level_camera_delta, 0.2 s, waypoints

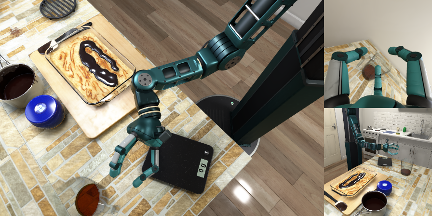R -101 534 60, -46 9 -88, -88 -18 44, 58, tips 0 -38 152, 32 19 152, -32 19 152. Camera 751, -1 91 41, 100 1 0

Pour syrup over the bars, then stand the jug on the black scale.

R500507500500500500501t500500500i500500500m500500500
